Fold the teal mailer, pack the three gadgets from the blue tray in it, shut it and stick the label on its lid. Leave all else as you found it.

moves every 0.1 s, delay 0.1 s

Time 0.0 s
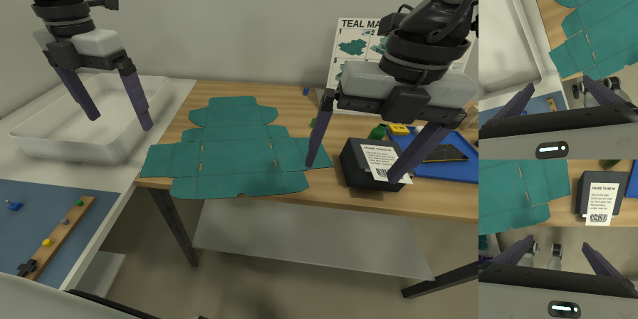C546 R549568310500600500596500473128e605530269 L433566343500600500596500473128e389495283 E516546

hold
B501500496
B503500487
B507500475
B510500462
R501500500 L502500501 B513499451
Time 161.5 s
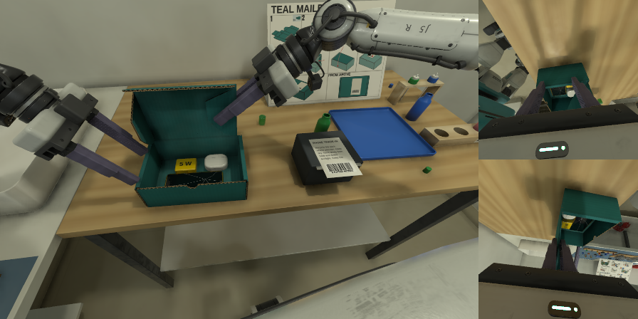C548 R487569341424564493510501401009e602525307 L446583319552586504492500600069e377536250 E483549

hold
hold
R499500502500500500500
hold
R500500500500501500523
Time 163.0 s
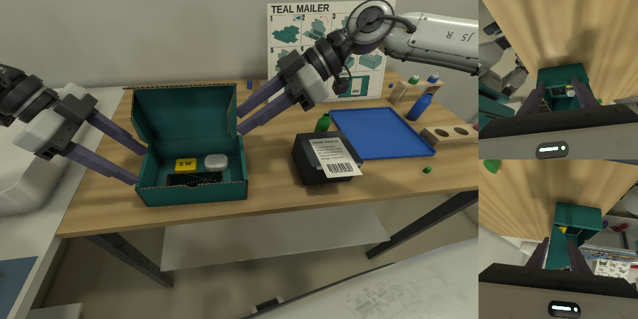C548 R500569338424564494508501400048e612527300 L446583319552586504492500600069e377536250 E483549

R517479496500500498540
R503474493500500497540
R485480492500500496540
R470488493500499497540
R464495495500499497525e477484518
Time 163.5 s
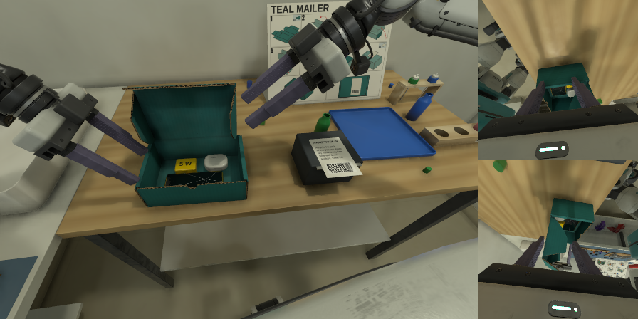C548 R501559335427568494508501400084e614525297 L446583319552586504492500600069e377536250 E483549

R463498496500500497500e473481518
R462498496500501497500
R471499497
R487501499
hold
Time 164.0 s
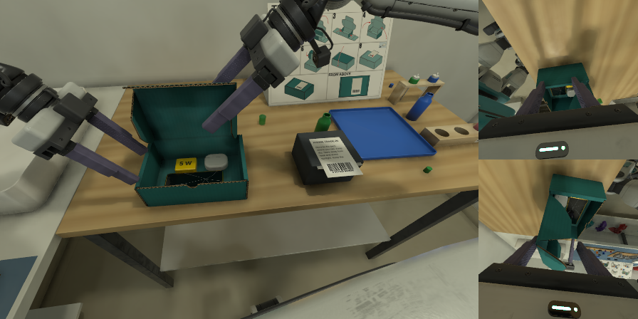C548 R484557332430571494508500400098e600516307 L446583319552586504492500600069e377536250 E483549

hold
hold
R501495488
R502492475
R502497470
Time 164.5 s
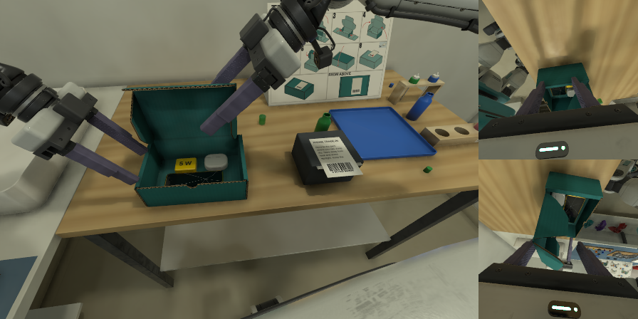C548 R484555328430571494508500400098e601515306 L446583318552586504492500600069e377536250 E483549

R502507468
R503514469
R503518472
R502518478e504501496
R501516485499499499460e502499498
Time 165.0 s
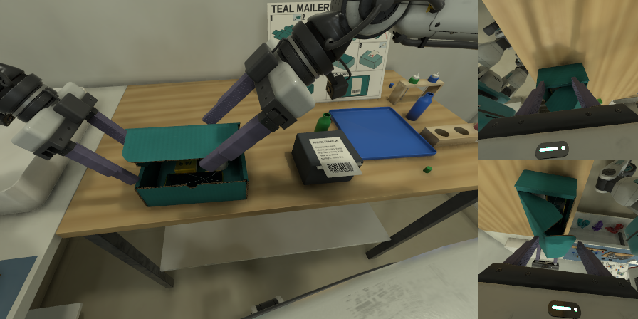C548 R485561312429571495508501400098e606516302 L446583319552586504492500600069e377536250 E483549

R500512495499499499460
R500509505499500500460
R499506510500499500500
R499504511503496500500
R499506507511488500466
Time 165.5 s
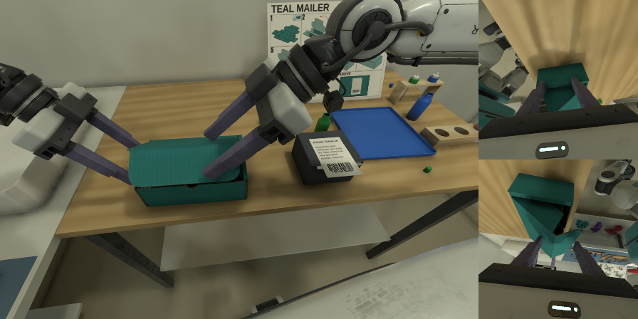C548 R485565312429571494510502401071e607517302 L446583319552586504492500600069e377536250 E483549

R499508504519481501500
R499509505522478502500
R499508506523477502500
R500507506523477502500
R500506505521479502500 L499511499
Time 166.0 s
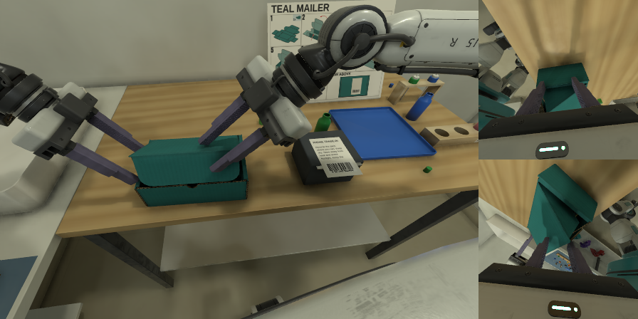C548 R485569314430571494545537419048e606521304 L446583319552586504492500600069e377536250 E483549

R500504504513488501500e500500500
hold
R499501503501500500500
hold
R500502502
R500507500500500500500
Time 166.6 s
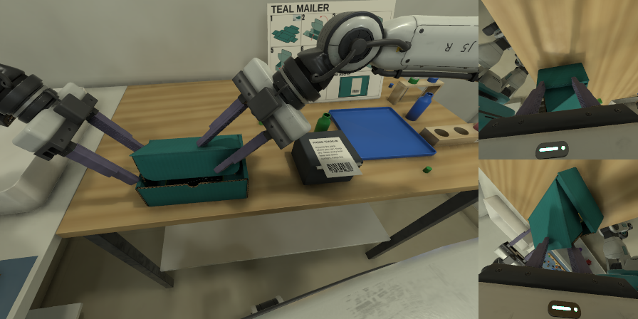C548 R485570314430571494556550434048e606522304 L446583319551586505492500600069e377536250 E483549

R500512498
R500513497
R500512496500500499500
R501508494
R501504492
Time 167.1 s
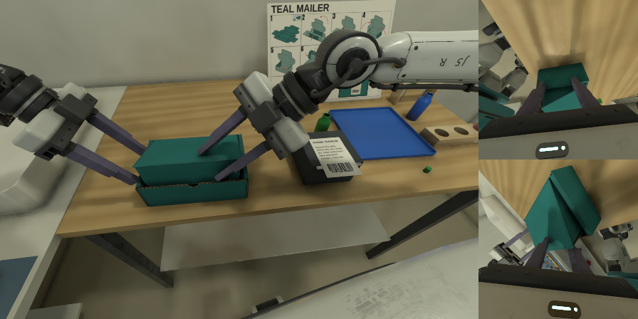C548 R485575312430571494556550434049e607524304 L446583319551586505492500600069e377536250 E483549

R501503491
R500504490
R500507494
R500510498
R500512500
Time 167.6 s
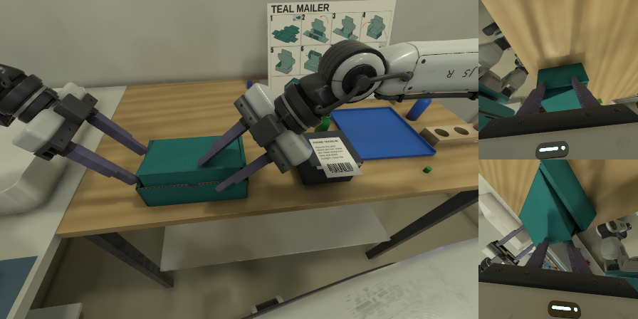C548 R486577308430571494556550434048e607524303 L446583319551586505492500600069e377536250 E483549

R500513500
R500512500
R499511501
R499510501
R500509501
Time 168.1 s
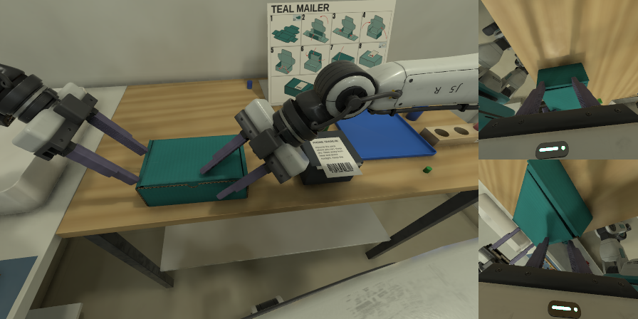C548 R486583307430571494556550434048e607526304 L446583319551586505492500600069e377536250 E483549

hold
R500503501
hold
hold
L499501499496499502490
L503492499
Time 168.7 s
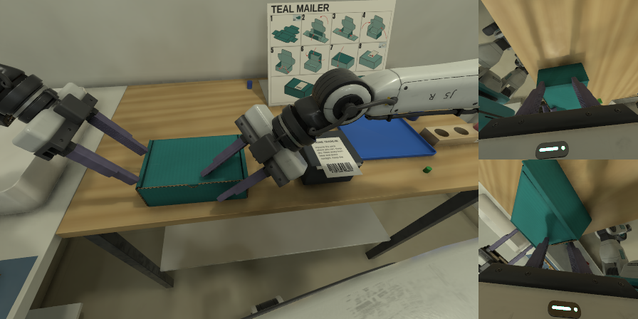C548 R486585307429571494556551434048e607527304 L446583319551586504492500600070e377536250 E483549

L520485499498500501500
L532485498e510488514
L525497499
L510508499
L501511500
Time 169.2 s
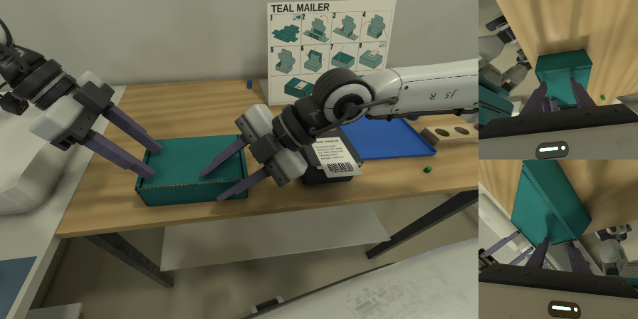C548 R486584307429571494556551434048e607527304 L456579317549587502491502600059e380532255 E483549

L499509500
L500506500
hold
hold
R499503502 L499505500
R498503503499499499500 L497505501 B499500498
